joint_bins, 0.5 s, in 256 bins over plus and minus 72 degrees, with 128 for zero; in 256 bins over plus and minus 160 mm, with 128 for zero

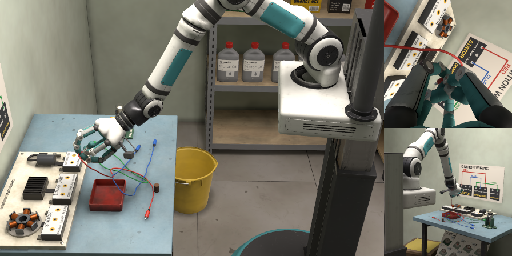R joints -22 48 102 -18 -31 43, 732 313 175, 73 47 -50, 64 -23 73, 9, tips 0 -4 134, -16 5 115, 6 14 134, -8 16 135, 20 8 90. Torso joints 808. Base. Camera 260 1516 1145, 10 -82 -57, -99 -13 1

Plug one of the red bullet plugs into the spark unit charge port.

136 144 117 124 104 185 0 128 128 128 128 128 128 128 128 128 128 128 128 128 128 128 128 128 128 128
